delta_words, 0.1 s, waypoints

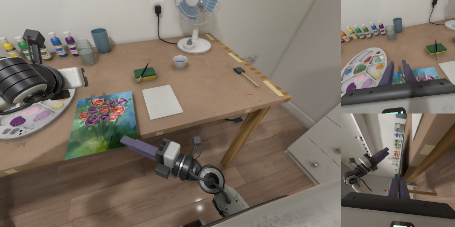R -134 389 237, -91 1 42, 1 100 -1, 3. L -311 298 416, -20 57 80, 97 0 25, 30. Camera 1165, 0 74 67, 100 0 0

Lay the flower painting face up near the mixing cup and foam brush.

R right 4 up 7 away 2 tipaway 0 close 3 L right 0 tipaway 0
